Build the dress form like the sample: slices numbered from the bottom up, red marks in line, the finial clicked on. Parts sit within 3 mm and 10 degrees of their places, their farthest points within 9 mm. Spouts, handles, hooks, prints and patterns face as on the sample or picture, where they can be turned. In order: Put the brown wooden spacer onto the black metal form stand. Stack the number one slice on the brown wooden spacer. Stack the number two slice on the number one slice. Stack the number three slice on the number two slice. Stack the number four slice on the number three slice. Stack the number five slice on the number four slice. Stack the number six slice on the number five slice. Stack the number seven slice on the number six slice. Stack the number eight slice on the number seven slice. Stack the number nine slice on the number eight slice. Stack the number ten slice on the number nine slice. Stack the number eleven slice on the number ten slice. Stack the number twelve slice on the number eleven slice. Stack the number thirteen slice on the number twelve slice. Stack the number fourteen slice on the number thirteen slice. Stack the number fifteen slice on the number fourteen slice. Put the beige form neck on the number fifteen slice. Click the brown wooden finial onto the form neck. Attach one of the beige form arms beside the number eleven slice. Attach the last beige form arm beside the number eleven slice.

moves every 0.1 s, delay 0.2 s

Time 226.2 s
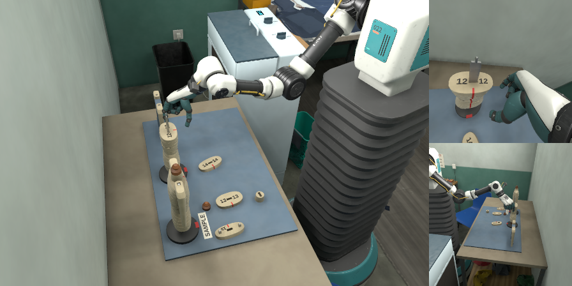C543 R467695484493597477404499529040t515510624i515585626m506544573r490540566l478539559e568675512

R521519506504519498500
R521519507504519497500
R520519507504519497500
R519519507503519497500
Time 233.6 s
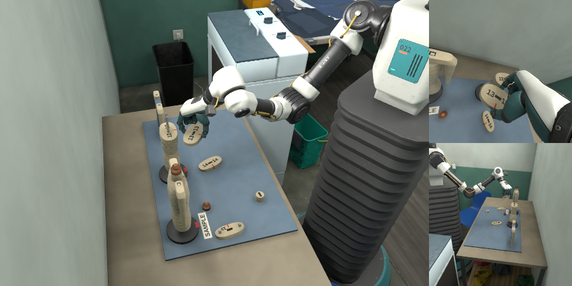C543 R484681453500600501405500531033t515514624i515579625m506545563r490543556l478542551e563675482

R475472516499480500500
R474480517499480500500
R474487516499482501500
R476495515499484501500
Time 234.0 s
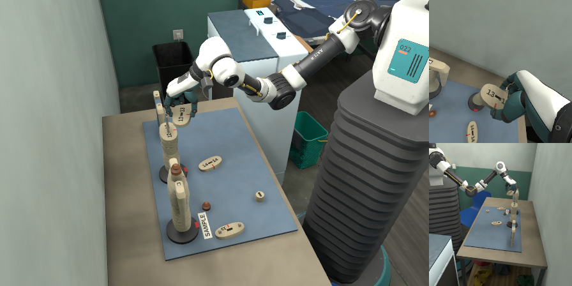C543 R473666460500600501400500500033t515514624i515579625m506545563r490543556l478542551e552667492

R481502511499487500500
R489508507499492500500
R496508503
R500505501500499501500
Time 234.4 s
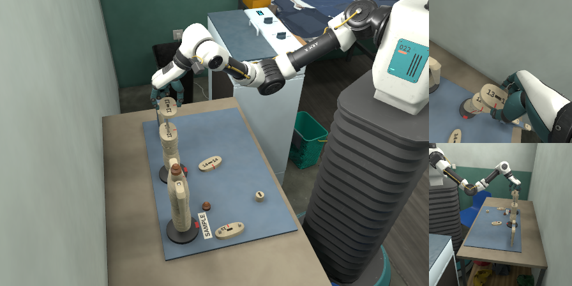C543 R463664466500600500403500477033t515514624i515579625m506545563r490543556l478542551e545661502

hold
hold
hold
R502499500
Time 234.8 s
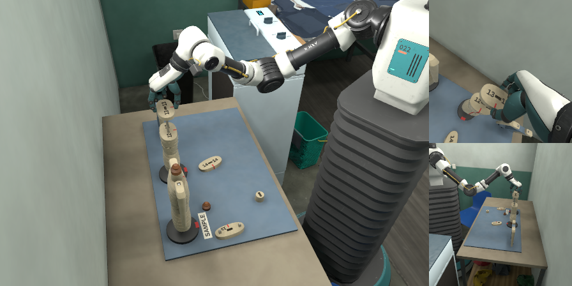C543 R461667467500600500403500474033t515514624i515579625m506545563r490543556l478542551e545661504

R501501500500500499500
R501503500
R501504500499499499500
R502505500
R502504500
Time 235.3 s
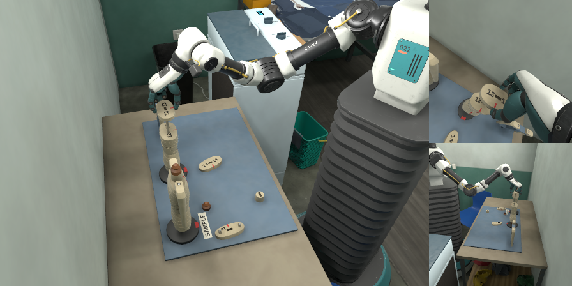C543 R461668467501600500403501474033t515514624i515579625m506545563r490543556l478542551e545661504

R502504500
R502504500
R502505500
R501504500
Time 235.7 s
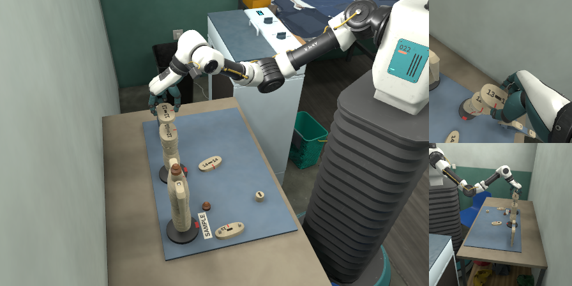C543 R461670467501600499404501473033t515514624i515579625m506545563r490543556l478542551e546662505

hold
hold
R502498500
hold
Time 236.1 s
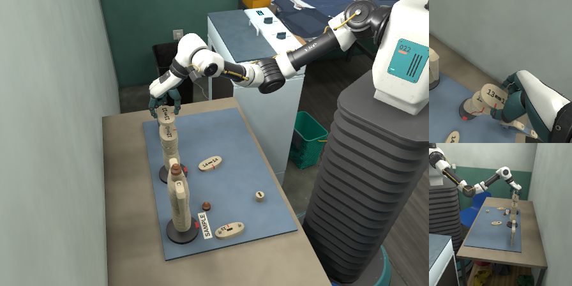C543 R461673467501600499404501473033t515514624i515579625m506545563r490543556l478542551e547663506

hold
R502504500
R502508500
R502508500497500499500
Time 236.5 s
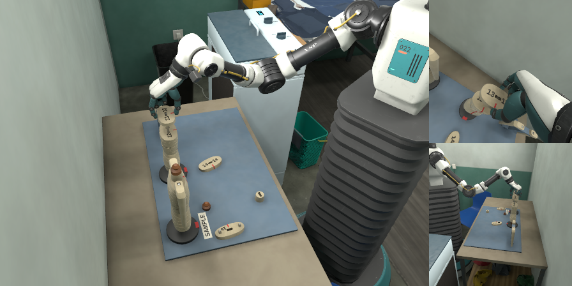C543 R461673467501600499404501473033t515514624i515579625m506545563r490543556l478542551e547663506

R501503501494500499500
R500499503489500497500
R501498503486500496500
R501498504484500496500
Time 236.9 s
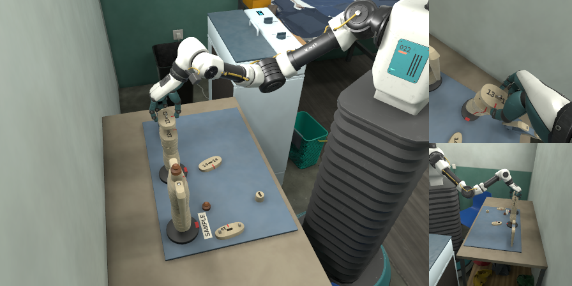C543 R461676467502600494404501473033t515514624i515579625m506545563r490543556l478542551e548664508

R501499503484500496500
R501499503487500497500
R501501502490501497500
R501510501
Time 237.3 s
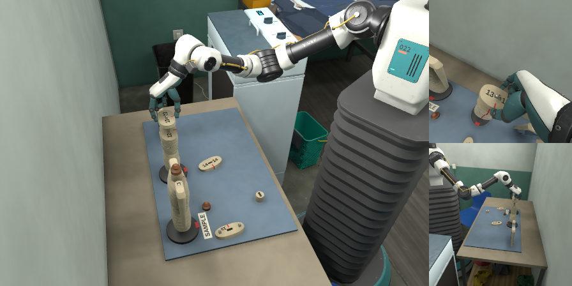C543 R461676467508596474404501473033t515514624i515579625m506545563r490543556l478542551e547662520

R501519500498500499500
R502523500
R501520500
R502515500
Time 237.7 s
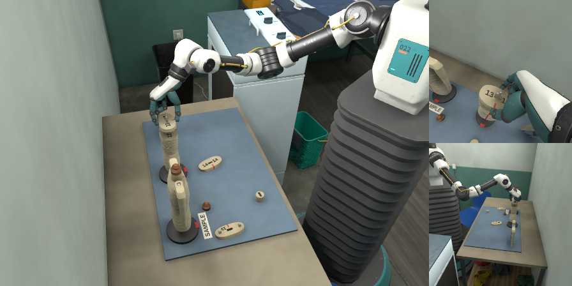C543 R461681467510594467404501473033t515514624i515579625m506545563r490543556l478542551e548661524

R501510500
R502505500
hold
hold
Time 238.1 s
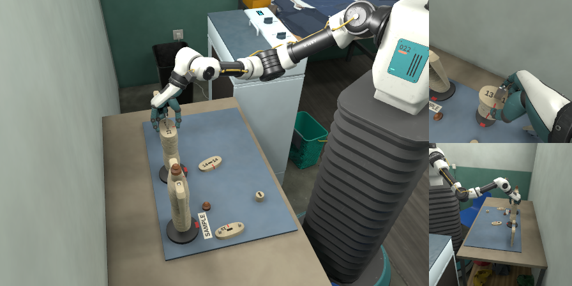C543 R461687467510594467404501473033t515514624i515578625m506545563r490543556l478542551e550664524

hold
R501498500t501508499i501492499
R501497501t500501500i500500501
R501492505t500498500i500502500
R499488510500502500500t500496500i500504500
R498488519500506501500t500492500i500508499m500499503r500499502l500499501
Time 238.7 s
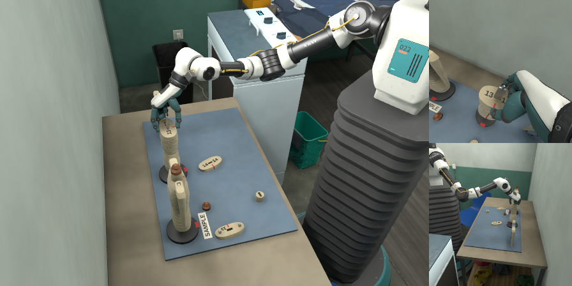C543 R461687467510594467404501473034t515514624i515579626m506545563r490543556l478542551e550664524

R498493525501512501500i500507500m500499506r501497503l501498505
R501502526501516500500t500496500i500504500r500499505l500499503
R504510521501519500500t500502500i500498500m500500506r500499503l501499506
R509517515501520500500m500500505r500500502l501499504
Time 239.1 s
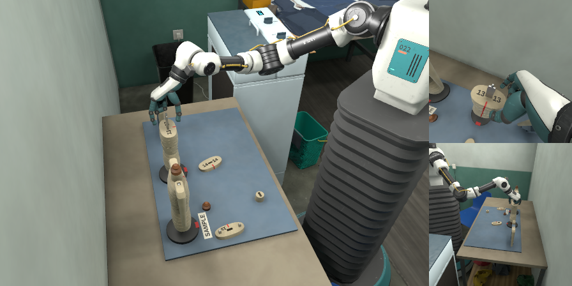C543 R460684474507594467402501481043t515507624i515587625m506544566r490542558l478541553e550661531

R514520510501521500500m500500504r500501504
R521524505501521500500m500500503r500501504l500500502
R526527502501521500500r500500502
R531531498501521500500r500499501l500500501
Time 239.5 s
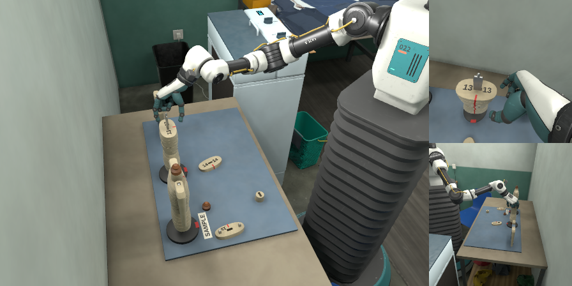C543 R462690481499595468400501507041t515509624i515585625m506544573r490541562l479539558e555664537

R533531497500521500500r500499501
R534532496499521501500
R533531497500520501500r500499501
R532531497500520500500
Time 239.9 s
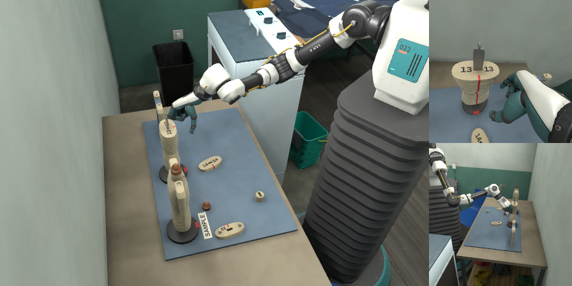C543 R473702481489595470407501536040t515509624i515585625m506544574r490541565l478539559e565675534

R532530498500520500500r500500501
R533529498499521501500
R533528498499520501500
R531528497500519500500
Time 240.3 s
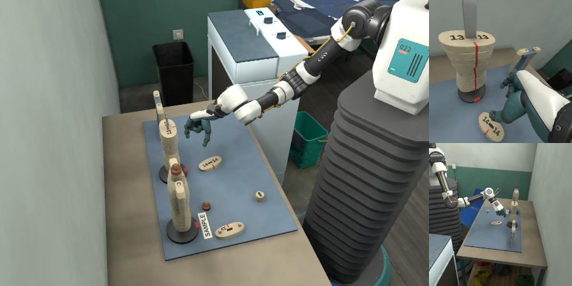C543 R485715481480594474420500560040t515509624i515585625m506544574r490540566l478539559e579686526

R527527497500516500500
R517523496500511500500
R508518497500506501500
R502510498
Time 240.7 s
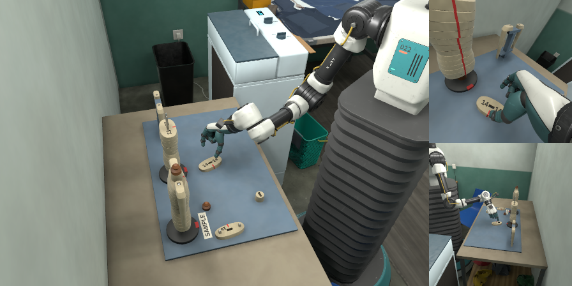C543 R496725481474594478437500577040t515509624i515585625m506544574r490540566l478539559e591693516

R501503499500501500500
hold
hold
hold
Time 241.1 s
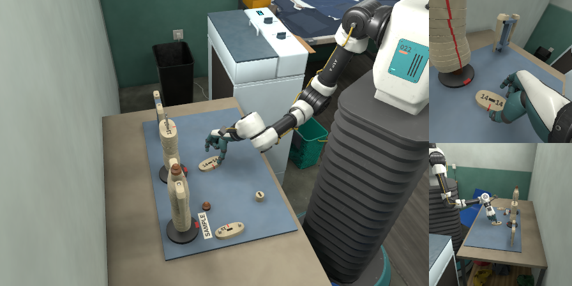C543 R499732480472594480443500582040t515509624i515585625m506544574r490540566l478539559e594694514

hold
hold
R499499499
hold
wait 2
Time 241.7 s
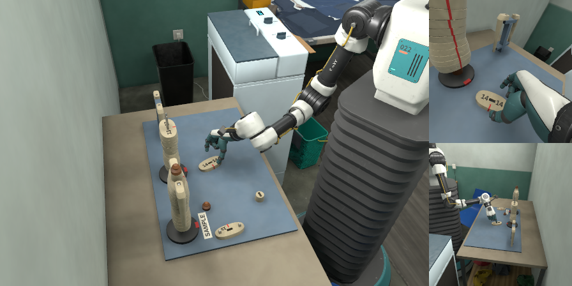C543 R498732480472594480443500582040t515509624i515585625m506544574r490540566l478539559e593694513

R500504498
R498511497
R497515497
R497514498t500504500i500495500
R498512498
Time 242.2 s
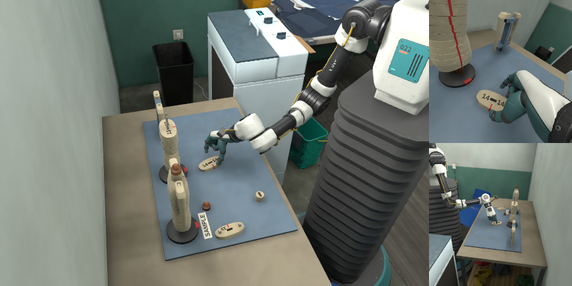C543 R498734479472594480443500582040t515509624i515585625m506544574r490540566l478539559e593694512

R499509498t500504500
R500505498t500503500i500496500m500500499
Rt500501500i500499500m500499500
Rt500504500i500495500m500500499r500500499
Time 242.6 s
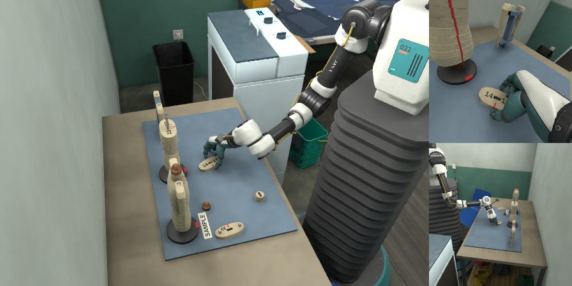C543 R497740479472594480443500582035t515513624i515580625m506544574r490540566l478539559e593694511

Rt500500499i500501500m500500501r500499500
Rt500499500r500499500
Rt500503500i500497500
R500499499t501509499i501490499m500500498r500501498l501500499
Rt501514498i502485498m500500497r500500497l501500497
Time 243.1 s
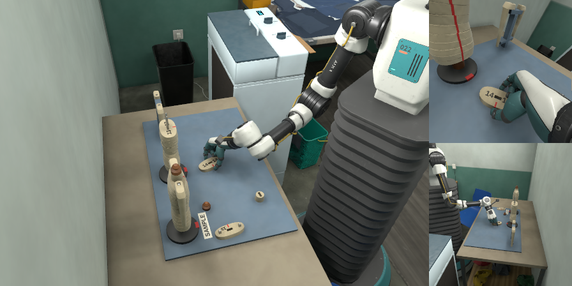C543 R496740478472594480443500582032t515514624i515579625m506543575r490539566l478539559e593694510

Rt501515498i502486498m500500497r500500497
R501499499t500515498i501485498m500500497r500500497l501500497
Rt501515498m500500497r500500497
R501495499m500500497r500500497l500500498
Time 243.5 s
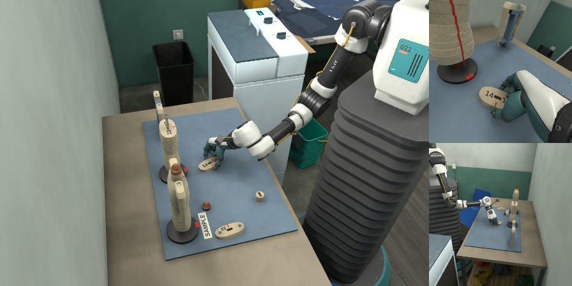C543 R496740478472594480443500582028t515516624i516576625m506543572r490540563l479539557e593694510

R501487499i501485497m500500497r500500497l500500498
R498475499501497500500
R495464499501493500500m500500497r500501497l500501498
R490455498501488499500
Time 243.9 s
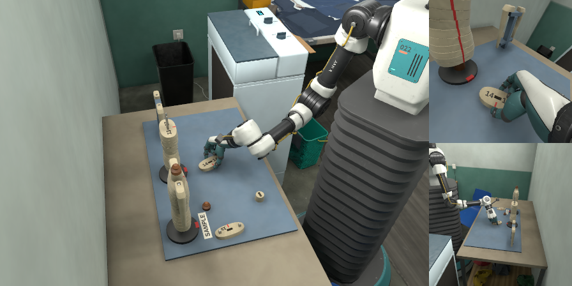C543 R496737478472594480443500582028t515517624i515575625m506544568r490539560l479540554e593694510

R487452498500484499500m500500497l500501498
R485451497501482499500
R485452496501481499500m500501498r499501499l500501499
R486452495501480499500
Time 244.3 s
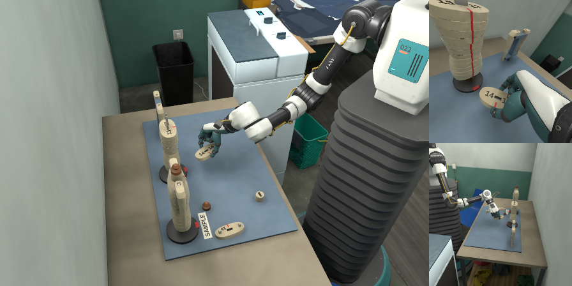C543 R492721477476594477430500571028t515516624i514575625m506544565r490540557l479541552e587692515

R486452495501480499500
R486451495501481500500m500501499r500502499
R486448494501481500500
R487447495501481500500
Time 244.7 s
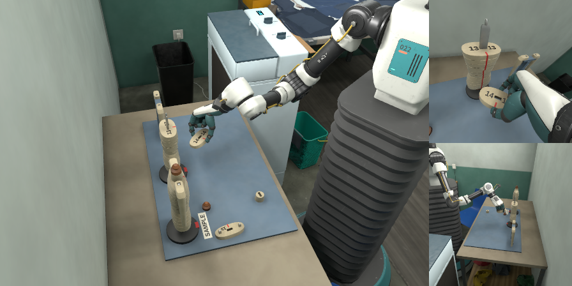C543 R487703475485595473413500550029t515516624i514575625m506545563r490541556l478542551e576686524

R486446496501481499500
R485447496501480499500
R483451495500480500500
R481457494499481500500
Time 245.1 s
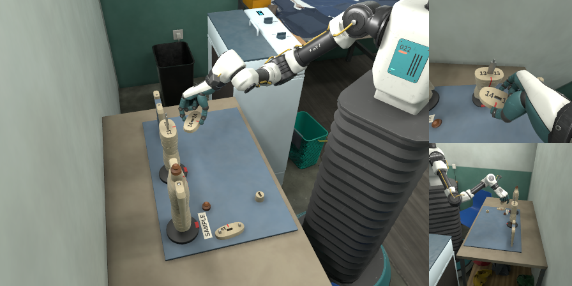C543 R481682474493596472403500525029t515516624i514575625m506545562r490543556l478542551e562674532

R478464493499481500500
R476472491498482500500
R474481490498483500500
R475490490497484500500
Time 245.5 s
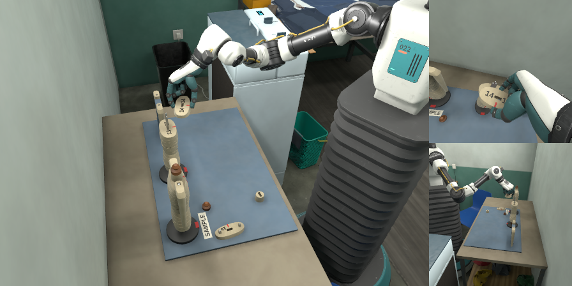C543 R473667472501595470400501499029t515516624i514575625m506545562r490543556l478542551e551660535

R477498490497485501500
R482504493498489501500
R489509495499493501500
R496509498499497500500t500515497
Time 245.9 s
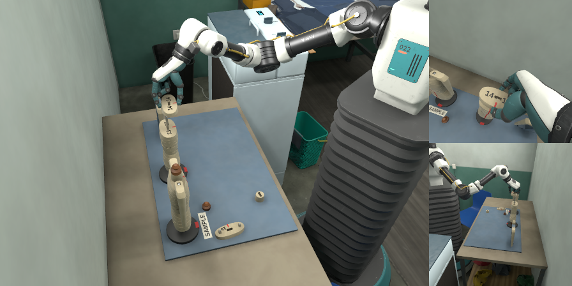C543 R463664468508594468403500477029t515516624i514575625m506545562r490543556l478542551e546657527

hold
hold
R502498500
hold
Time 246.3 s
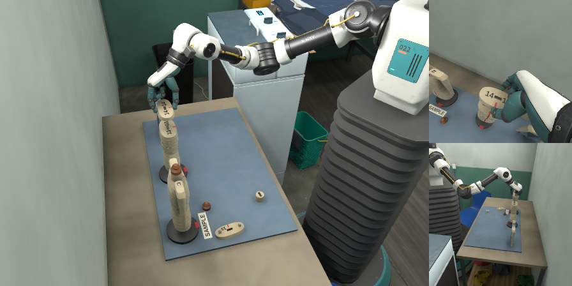C543 R461667467509594467404500473029t515516624i514575625m506545562r490543556l478542551e545657524

R502498499
hold
R502498499500500501500
R502499499499501501500
R502501499498501502500
R502502500
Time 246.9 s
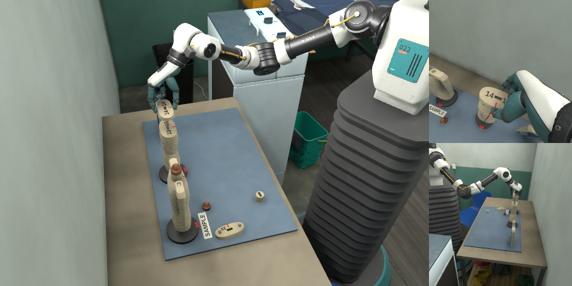C543 R461667467509594467404500473029t515516624i514575625m506545562r490543556l478542551e545657524

R503504500
R502504500
R502504500
R501505500
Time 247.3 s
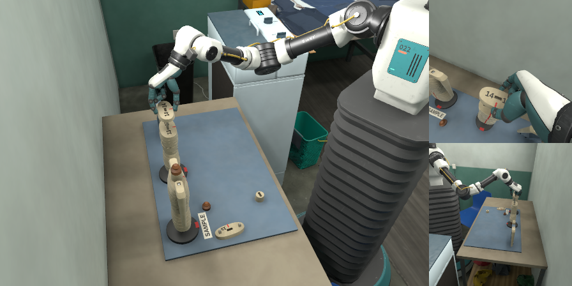C543 R461669467507593465403498474029t515516624i514575625m506545562r490543556l478542551e546658526

R502505500
R502505500
R502503500
R501501500
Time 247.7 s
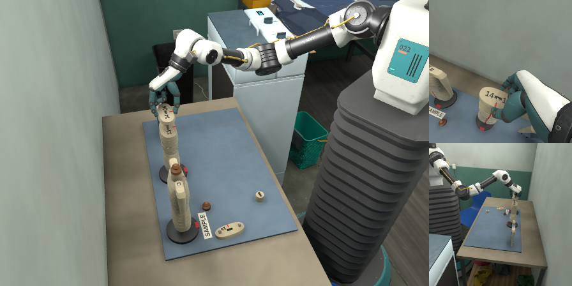C543 R461671467507593465403498474029t515516624i514575625m506545562r490543556l478542551e547659526

hold
hold
hold
hold
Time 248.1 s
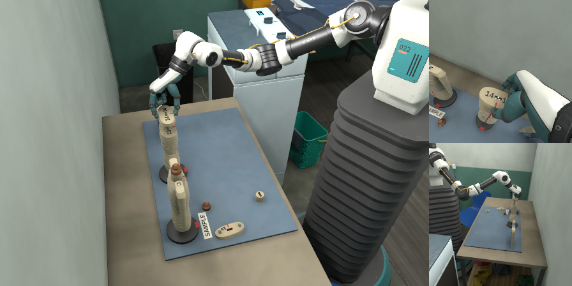C543 R461673467507593465403498474029t515516624i514575625m506545562r490543556l478542551e547660526

hold
R503497499
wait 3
R502504500
R502510500
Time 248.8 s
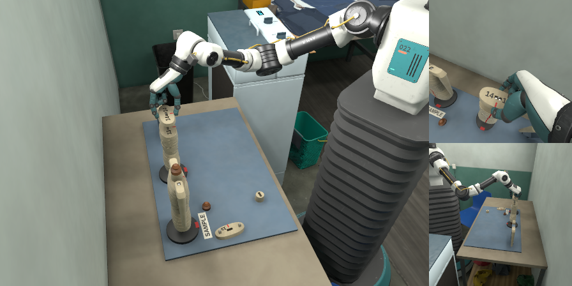C543 R461673467507593465403498474029t514516624i514575625m506545562r490543556l478542551e547660526

R502517500
R502519500
R502517499
R502513499
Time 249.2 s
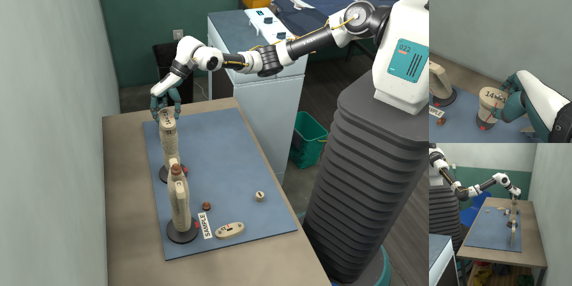C543 R461678467507594465403498474029t514517624i514575625m506545562r490543556l478542551e548661527

R502509499
R502506500
hold
R501500500
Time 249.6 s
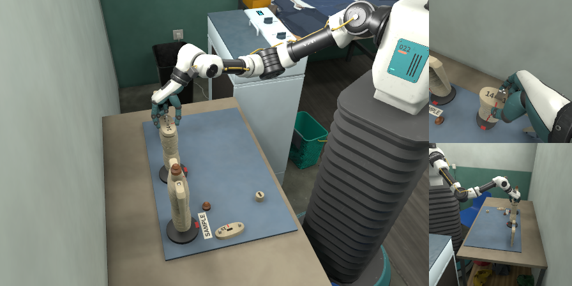C543 R462683466507593465403498474029t514517624i514575625m506545562r490543556l478542551e550663526

hold
hold
hold
hold
hold
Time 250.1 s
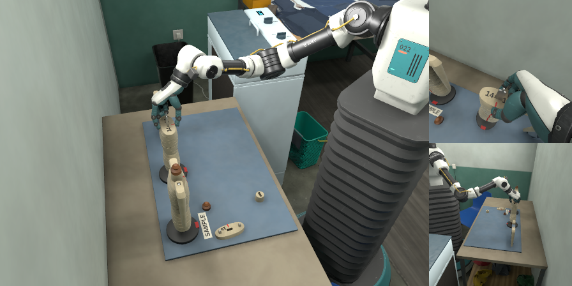C543 R461684467507593465403498474029t514517624i514575625m506545562r490543556l478542551e550664526

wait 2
Rt500507499i501493499
R502497500t501500500i500499500
R501492504t500498500i500502500
R500486507500499500500t500496500i500504500
R500478505501494501500t500492500i500509500m500499503r500499502l500499501
R503474497503489501500t500494500m500499506r500497503l500499504
R506475487505485502500i500504500r500498506l500499503
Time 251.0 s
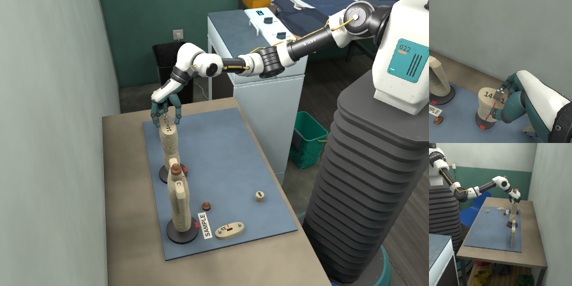C543 R461682468507593465403498474032t515515624i514578625m506545562r490543556l478542551e550662528

R510480479506482502500i501501500m500500506r500499504l501499506
R513487474505481503500m500500505l501499504
R516493473505481503500t500504501i500496500m500499505r500500505l501499504
R519501473504481502500t500506500i500496500r500500504
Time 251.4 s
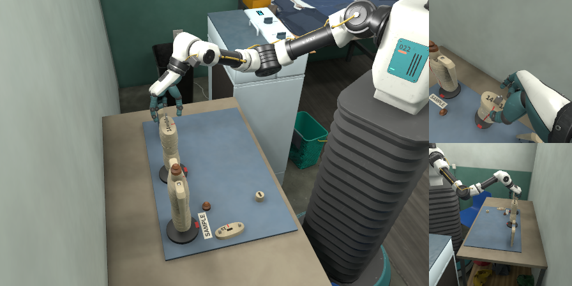C543 R463673465511595472410498456041t515509624i514585626m506544569r490540561l478540555e546659523

R522508474504481502500t500503500
R525516475503481503500t501504500i501496500
R528522476503481503500t500499500i500499500r500500501
R529527476503481503500
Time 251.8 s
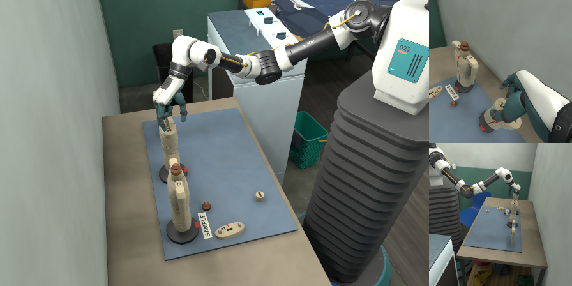C543 R470674454514597482425498434034t515513624i515581626m506543574r490540565l479539559e546661513

R530531476503481503500i500502500
R530533475502480503500i500501500
R530533475501480503500
R528532475501481503500
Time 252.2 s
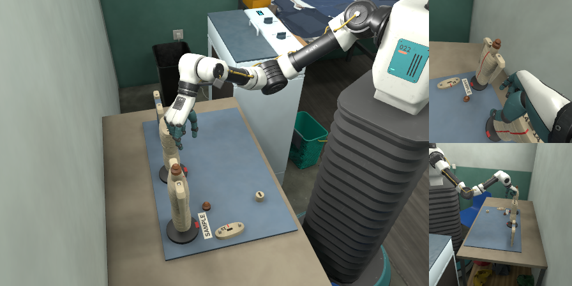C543 R480685445513599489444499417035t515512624i515580626m506543574r490540566l479539559e550667508

R527531474502481503500
R526529473502481503500
R525527472501480504500
R523525471500481504500
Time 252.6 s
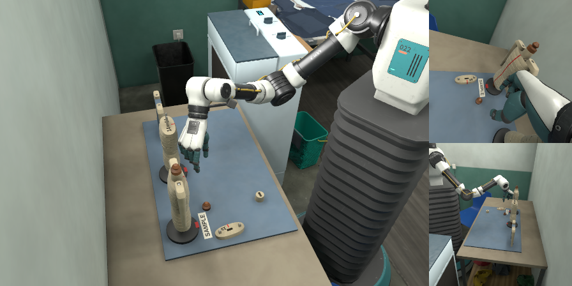C543 R491698435511599495469499405035t515512624i515581626m506543574r490540566l479539559e557674500

R521525471500481504500
R521524470500480503500
R520525469500480503500
R520526468500481504500
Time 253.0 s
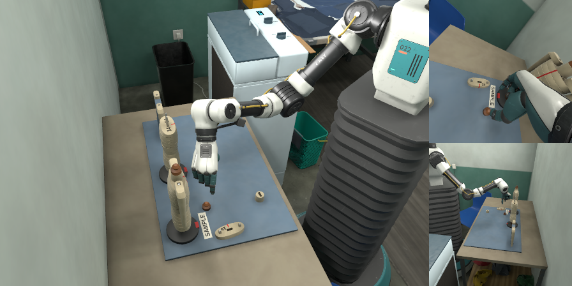C543 R500710424507600498495499400035t515512624i515581626m506543574r490540566l479539559e562676489

R519527469500481504500
R518527471500483503500
R515527475499485503500
R510523483499490502500
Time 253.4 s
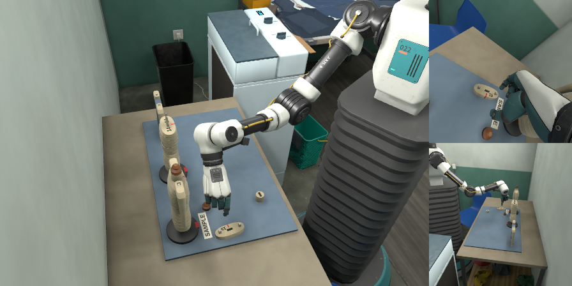C543 R507721412503600500522499402035t515512624i515581626m506543574r490540566l479539559e565674476

R506516492500494501500
R503507498500498501500
R502501499
R502499500
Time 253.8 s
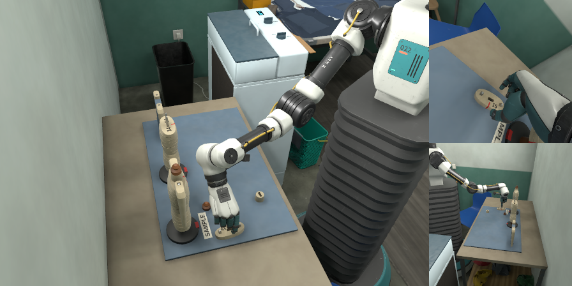C543 R511730405501600500536499407035t515512624i515581626m506543574r490540566l479539559e564669468

hold
hold
R501504500
R501511500
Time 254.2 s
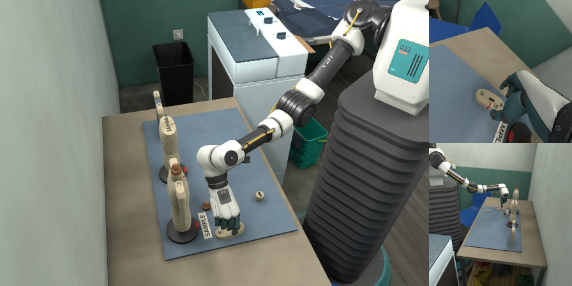C543 R511732404500600500537500407035t515512624i515581626m506543574r490540566l479539559e565669468

R501515500
R502514500t500505500i500495500
R502511500i500496500
R502509500i500496500
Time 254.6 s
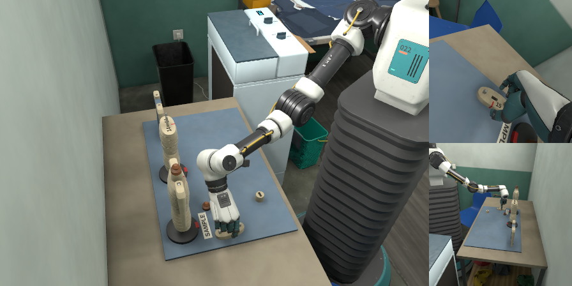C543 R511736404501600500537500407035t515512624i515581626m506543574r490540566l479539559e564667467

Rt500505500i500495500r500500499
R501500500t500499500i500499500r499500500
Rt501500500r499500500
Rt500499500r500500501
